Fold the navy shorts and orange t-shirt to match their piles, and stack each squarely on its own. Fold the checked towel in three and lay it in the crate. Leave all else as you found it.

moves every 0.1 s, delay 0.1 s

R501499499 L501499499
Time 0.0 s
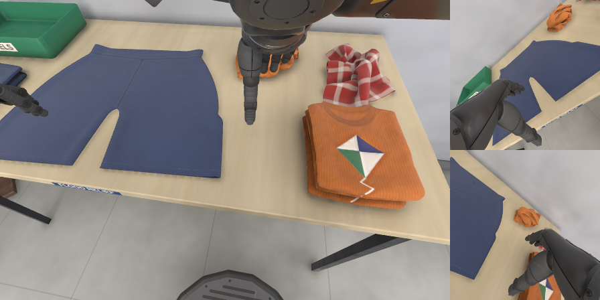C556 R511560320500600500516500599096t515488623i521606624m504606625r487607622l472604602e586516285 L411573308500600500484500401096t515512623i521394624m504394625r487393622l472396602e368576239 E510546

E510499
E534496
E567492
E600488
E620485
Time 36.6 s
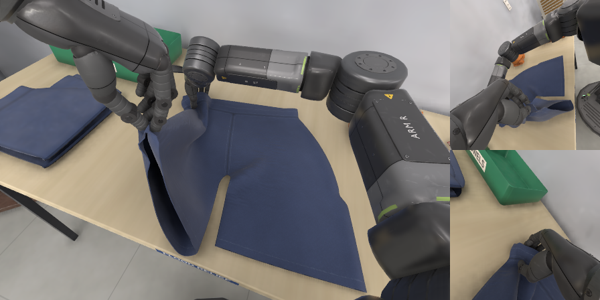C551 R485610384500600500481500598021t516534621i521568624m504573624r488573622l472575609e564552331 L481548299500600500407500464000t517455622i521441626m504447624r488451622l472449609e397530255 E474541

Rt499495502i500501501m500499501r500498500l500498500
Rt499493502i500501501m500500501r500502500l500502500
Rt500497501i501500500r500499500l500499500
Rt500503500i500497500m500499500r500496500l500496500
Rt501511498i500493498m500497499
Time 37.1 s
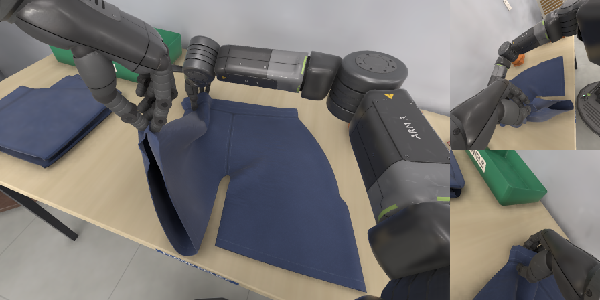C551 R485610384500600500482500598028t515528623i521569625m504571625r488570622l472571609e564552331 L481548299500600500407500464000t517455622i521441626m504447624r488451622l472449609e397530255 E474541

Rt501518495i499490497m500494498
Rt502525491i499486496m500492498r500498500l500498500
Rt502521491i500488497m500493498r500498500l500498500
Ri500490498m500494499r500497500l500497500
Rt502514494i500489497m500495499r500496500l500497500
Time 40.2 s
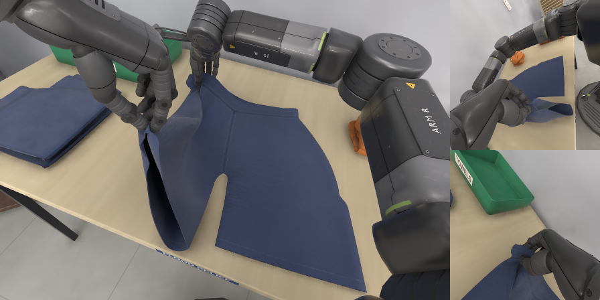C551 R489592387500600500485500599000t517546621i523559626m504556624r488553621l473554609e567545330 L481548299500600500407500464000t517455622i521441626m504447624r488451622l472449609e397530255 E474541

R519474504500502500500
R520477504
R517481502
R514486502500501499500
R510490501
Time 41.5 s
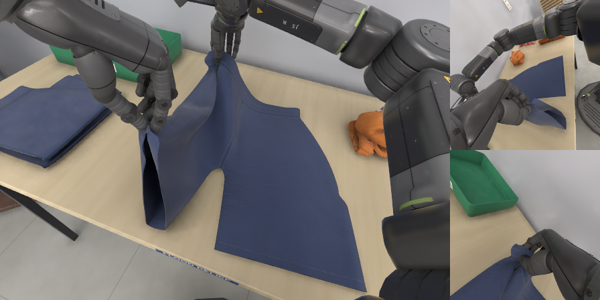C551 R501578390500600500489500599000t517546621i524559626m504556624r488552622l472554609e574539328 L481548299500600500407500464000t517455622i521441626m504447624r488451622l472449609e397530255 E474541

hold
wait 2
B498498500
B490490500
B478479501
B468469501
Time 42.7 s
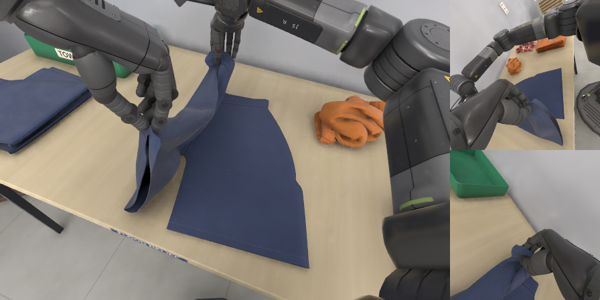C551 R501577390500600500489500599000t517546621i524559626m504556624r488552622l473554609e572539329 L480548299500600500407500465000t517455622i521441626m504447624r488451622l472449609e395530256 E474541

hold
R496499500
hold
hold
hold
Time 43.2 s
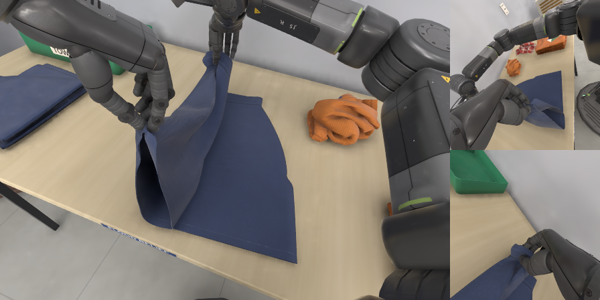C551 R501578390500600500489500599000t517546621i524559626m505556624r488552622l473554609e574539328 L480548299501600499407500464000t517455622i521441626m504447624r488451622l472449609e397530255 E474541

hold
hold
hold
hold
hold
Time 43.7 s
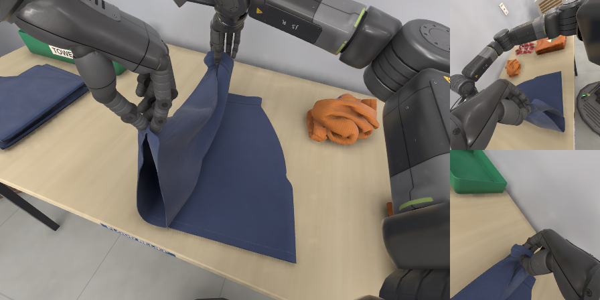C551 R501578390500600500489500599000t517546621i524559626m504556624r488552622l473554609e574539328 L481548299500600500407500464000t517455622i521441626m504447624r488451622l472449609e397530255 E474541

hold
hold
hold
hold
hold
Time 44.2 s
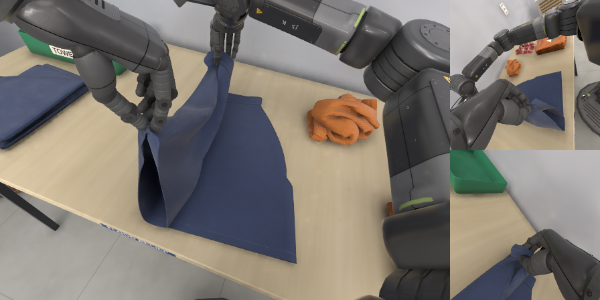C551 R501578390500600500489500599000t517546621i524559626m505556624r488552622l473554609e574539328 L481548299500600500407500464000t517455622i521441626m504447624r488451622l472449609e397530255 E474541

hold
hold
hold
hold
hold
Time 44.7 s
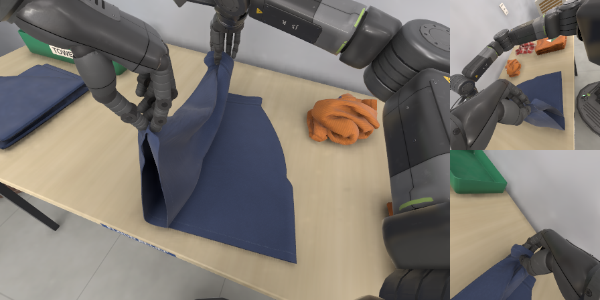C551 R501578390500600500489500599000t517546621i524559626m505556624r488552622l473554609e574539328 L481548299500600500407500464000t517455622i521441626m504447624r488451622l472449609e397530255 E474541

R503499498 L506500497500501500500
R507500498 L513501494
R512501498500501500500 L522503492500502500500
R514502498500502500500 L528505491501503500500
R515503498500502500500 L530507490501504500500
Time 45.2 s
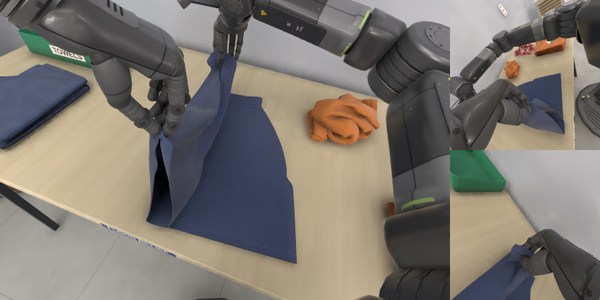C551 R504578390500600500489500599000t517546621i524559626m505556624r488552622l473554609e577540328 L486549298500600499406500466000t517455622i521441626m504447624r488451622l472449609e399529257 E474541

R515504498 L530508490500504500500
R515505498500501500500 L529510490500503500500
R514505499500502500500 L528511490500503500500e515499511
R514506499 L528513490500503500500e516499511
R513506498500502499500 L527514491500503500500e516500511
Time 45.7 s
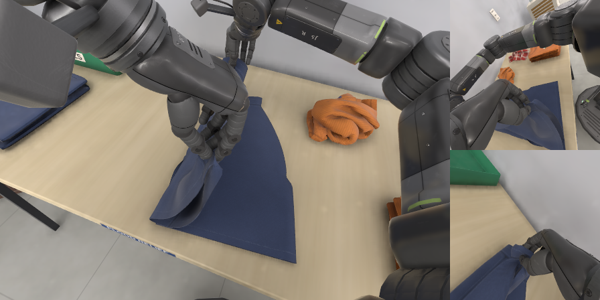C551 R512581390500600500492500600000t517546621i524559626m505556624r488552622l473554609e583542326 L501555294500600500404500472000t517455622i521441626m504447624r488451622l472449609e408529264 E474541

R513508498 L525517492500503499500
R512508499500501500500 L524518492501503499500
R512508500501501500500 L524519492501503500500
R512509499501502500500 L524520492500503500500
R511510499 L522521493500503500500
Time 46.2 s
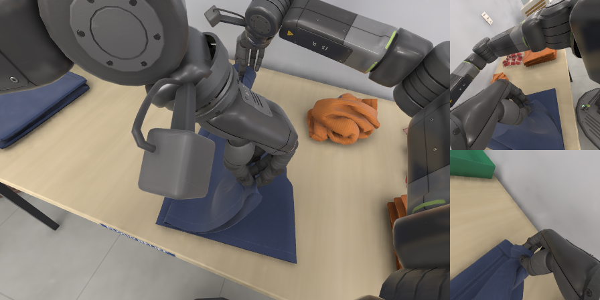C551 R519586390500600500495500600000t517546621i524559626m505556624r488552622l473554609e588544324 L515564290500600500403500478000t517455622i521441626m504447624r488451622l472449609e417529270 E474541

R510511499500501500500 L521523493500503500500
R510510500500502500500 L520523493500503499500
R510510500 L519524493500503499500e515501506
R510511500500501500500 L518525493e516494504
R509511499500501500500 L516525494501502500500e517499505
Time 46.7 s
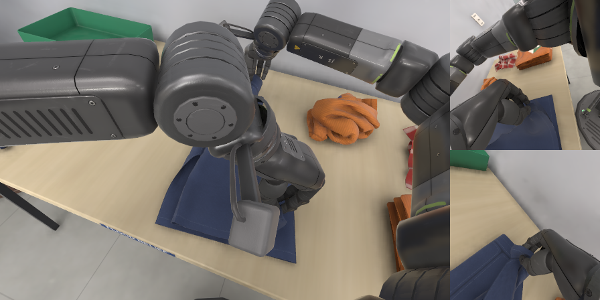C551 R525593390500600500498500600000t517546621i524559626m505556624r488552622l473554609e593547321 L528578287500600500401500483000t517455622i521441626m504447624r488451622l472449609e427532275 E474541

R509512499500502499500 L514528495500503500500e514510507
R507513500500502500500 L512529496500503500500m501506497
R506514501500502500500 L511530495500503499500e512522508
R505512500500502500500 L510528496e510523507
R504511500 L508526496500502500500i499521491
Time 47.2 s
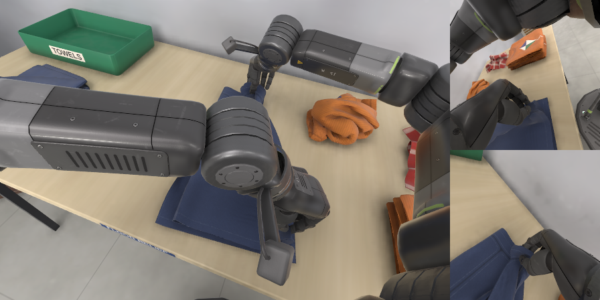C551 R529600391500600500501500600000t517546621i524559626m505556624r488552622l473554609e594549321 L534592286500600500401500488000t517455622i521441626m504447624r488451622l472449609e432538278 E474541

R503510500501501500500 L506523497500502500500e507522504
R503508500 L504518497500502500500e504524503
R501505499500501500500 L502513497e502521502
R500502499 L500506498
hold
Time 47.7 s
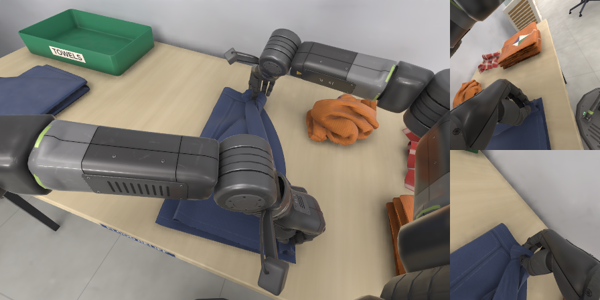C551 R530606391500600500503500600000t517546621i524559626m505556624r488552622l473554609e595551320 L537604285500600500400500491000t517454622i520441626m504447624r488451622l472449609e435549281 E474541

R500498500
hold
L499498499
R499495499501500502500 L497492499
R497491499501501505500 L495484499500499500500
R496487500501501508500 L492474500500497500500
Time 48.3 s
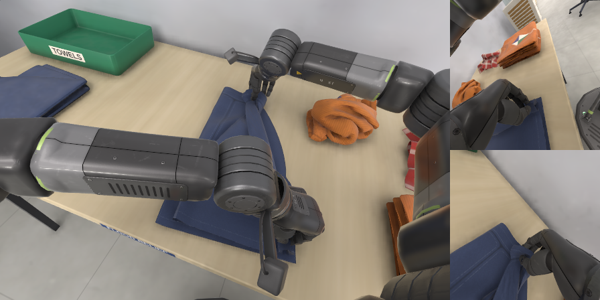C551 R530605391499600500503500600000t517546621i524559626m505556624r488552622l473554609e595551320 L537603285500600500400500491000t517454622i520441626m504447624r488451622l472449609e435549281 E474541

R495484500501501511500 L489468501500497500500
R494482500501501512500 L486465502500497500500e488477494
R492481500501501513500 L484465502500497500500e486467491
R491481500501501513500 L483466502500497500500e487465489
R491482500500501513500 L482466503500497500500e485474489
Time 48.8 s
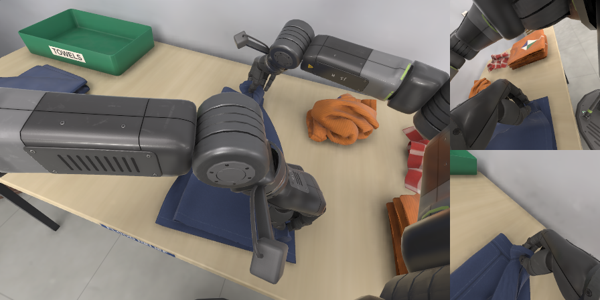C551 R527598392480598502505499600000t517546621i524559626m505556624r488552622l473554609e599551318 L531588286500600500401500485000t517454622i520441626m504447624r488451622l472449609e429538278 E474541

R491483501501501512500 L481468504500497500500e485484490
R491483501501501512500 L479469505500497500500e484488490
R489483500501501512500 L477470505500497500500e484491490
R488483501501501512500 L476472506500497500500e482492489
R487483502501501512500 L475472506500497500500
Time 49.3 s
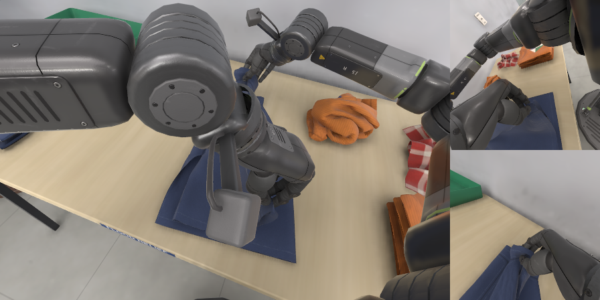C551 R521590392459591503507500600000t517546621i524559626m505556624r488552622l473554609e601551316 L521571289500600500402500480000t517454622i520441626m504447624r488451622l472449609e420528271 E474541

R487484502501501512500 L474474506
R485483502502501513500 L472476507500498500500
R484484502502502514500 L470478508500497500500
R483486502502502513500 L469481507500496500500
R482488502502501513500 L469482507500496501500
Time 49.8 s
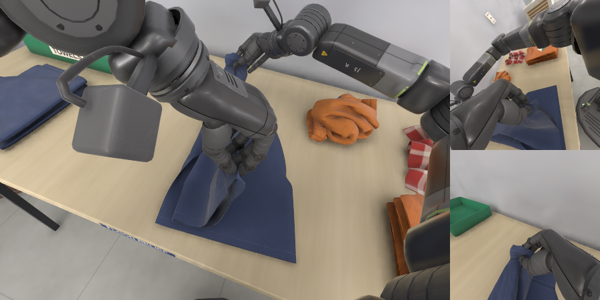C551 R513581394439579506509500600000t517546621i524559626m505556624r488552622l473554609e601552316 L507558293501600500403501475000t517454622i520441626m504447624r488451622l472449609e410526265 E474541

R480489503502501513500 L468483508500497501500
R479490503501501513500 L467484508500497500500e484498486
R479492503501501512500 L466487508500497500500
R479492503502502512500 L466488508500497500500
R479494503502502510500 L469491507500497500500
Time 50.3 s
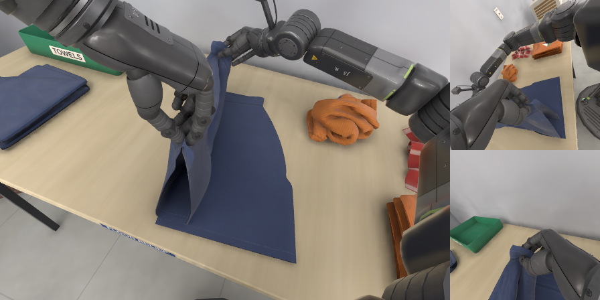C551 R502576396423563509511500599000t517546621i524559626m505556624r488552622l473554609e599554318 L490550298500600500405500469000t517454622i520441626m504447624r488451622l472449609e401526257 E474541

R481495503502501509500 L473493506
R485496502501500507500 L479495504500498500500
R491497501501501505500 L486496503
R495497499 L493497501
R498498498500500501500 L497499499500500501500
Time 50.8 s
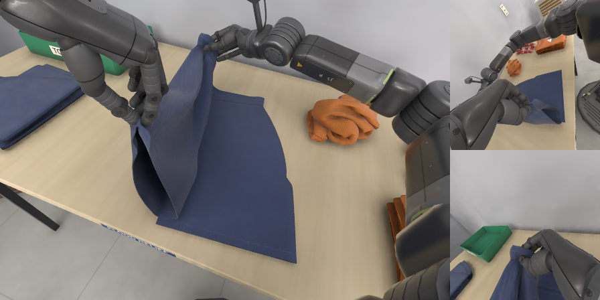C551 R494574398414550512513500599000t517546621i524559626m505556624r488552622l473554609e595557321 L477547301501600500406501465000t517454622i520441626m504447624r488451622l472449609e395528253 E474541

L499499498
hold
hold
hold
hold
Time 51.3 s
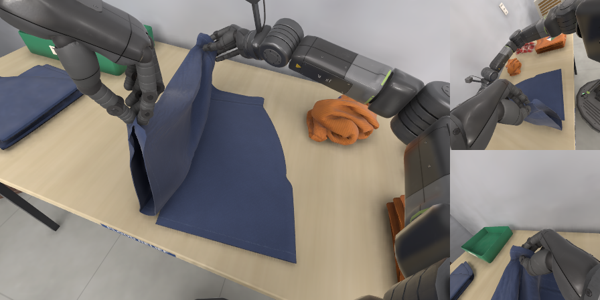C551 R493574398414550512513500599000t517546621i524559626m505556624r488552622l473554609e594558321 L476547301500600500406500465000t517454622i520441626m504447624r488451622l472449609e395528253 E474541

hold
hold
hold
hold
hold
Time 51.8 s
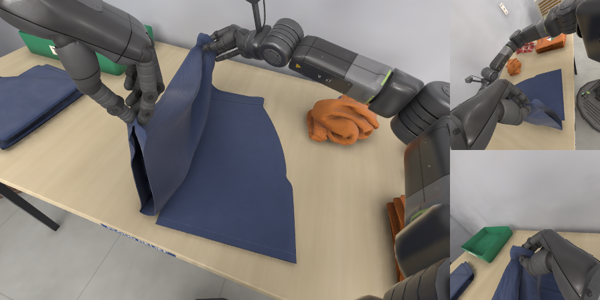C551 R493574398414550512513500599000t517546621i524559626m505556624r488552622l473554609e594558321 L476547301500600500406500465000t517454622i520441626m504447624r488451622l472449609e395528253 E474541

hold
hold
hold
hold
hold
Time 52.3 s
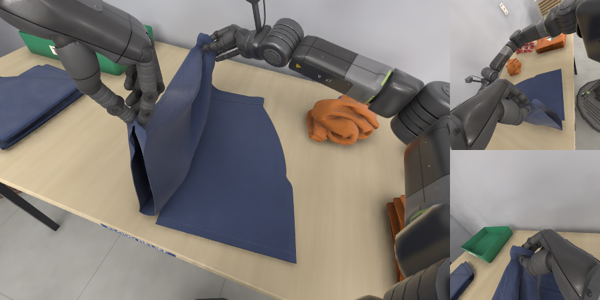C551 R493574398414550512513500599000t517546621i524559626m505556624r488552622l473554609e594558321 L477547301500600500406500465000t517454622i520441626m504447624r488451622l472449609e395528253 E474541

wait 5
R498500500500500501500 L505501496500501500500
R496502501501500502500e497500502 L512504493500503500500
R495503501501500504500 L520508490500504500500
R495503501501500505500 L525510489500503500500e509497508
R497505500501500505500 L529510489500503500500
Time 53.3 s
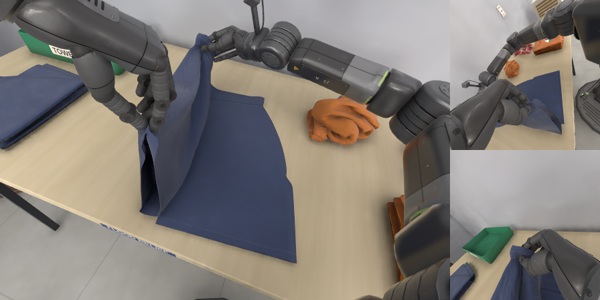C551 R492574399413547512513500599000t517546621i524559626m505556624r488552622l473554609e594558321 L481549299500600500405500469000t517454622i520441626m504447624r488451622l472449609e397528255 E474541

R499505500501500505500 L529510489
R503505499501501505500 L529510489500502499500
R506505498501501504500 L529512489500502499500
R510505497501502503500 L528514490500503500500
R514504496501502503500t502521489 L527515490500503500500
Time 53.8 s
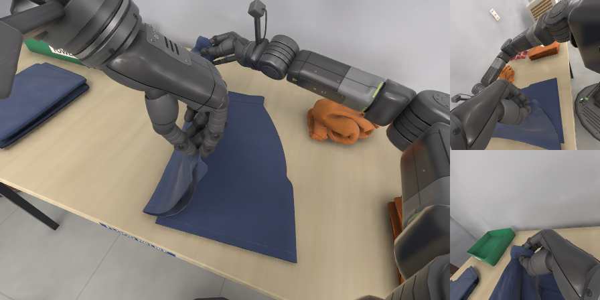C551 R493577399409539513514500599000t517546621i524559626m505556624r488552622l473554609e595562320 L497555294500600500404500473000t517454622i520441626m504447624r488451622l472449609e404526260 E474541

R517505495500502503500 L526516490500503499500
R517506495500502503500 L526518490500503499500
R515506495501501503500 L525519490500503500500e517501511
R513506496501501502500 L523520491500503500500
R513505497501501502500 L522521491500503500500
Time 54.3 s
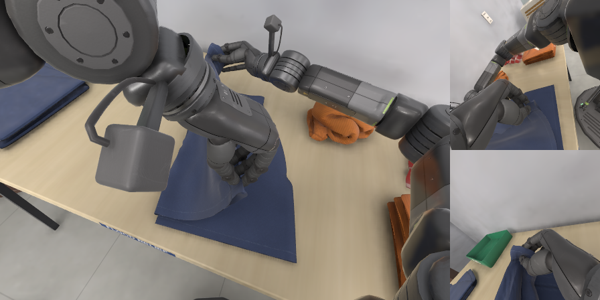C551 R500581397407534516517500599000t517546621i524559626m505556624r488552622l473554609e601565315 L511565291500600500403500478000t517454622i520441626m504447624r488451622l472449609e412528267 E474541

R513509497500501501500 L521523491500503499500
R513508497500501501500 L521524492500503499500
R513507497500501501500m500494497 L520525492500503500500
R512507497501501501500 L519526491500503500500e517508510
R512507498 L517527492500503500500e516509509
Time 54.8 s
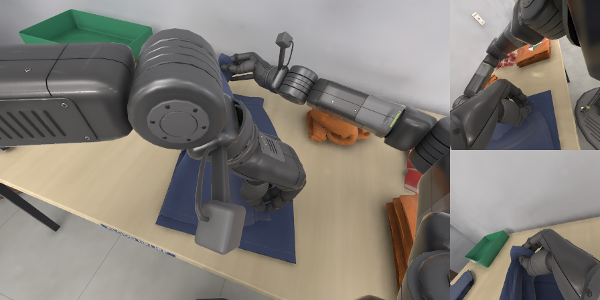C551 R507586396407532517518500598000t517546621i524559626m504556624r488552622l473554609e605568311 L522578288500600500401500483000t517454622i520441626m504447624r488451622l472449609e421532273 E474541

R511509498500501500500 L514528494500503500500e515513509
R511508498500502500500e505510493 L513528494500503499500e514515508
R510510498e504513492 L511530494500503499500e512516507
R510510498e504511492 L510530495e512518507
R509508499e503508494 L508528495500502500500e509524506
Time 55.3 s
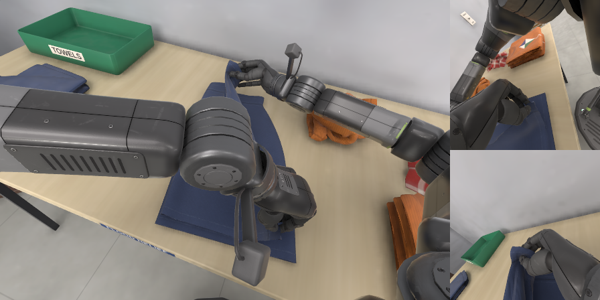C551 R514591395407531519520500598000t517546621i524559626m504556624r488552622l473554609e609572307 L530594286500600500401500488000t517454622i520441626m504448624r488451622l472449609e429540278 E474541

R508508499 L505526495499502500500e507530506
R506505500 L503519496e505527504
R504504500 L501513497500501500500e503522502
L500506497
hold
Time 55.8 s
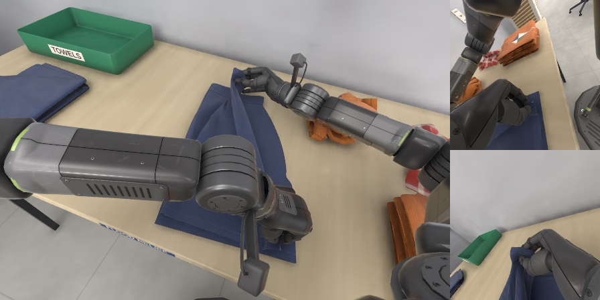C551 R517595394407531519520500598000t517546621i524559626m504556624r488552622l473554609e610574305 L532604285500600500400500490000t517454622i520441626m504448624r488451622l472449609e430550279 E474541

hold
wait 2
L501499497t501480490i500520492m500505498r500499500l500499500
L502499497t500491496i500512495m500501499r500496500l500496500
L503499496t498509501i500499498m500491501r500491500l500490500
L503498496t498510503i499501499m500495502r500493500l500493500
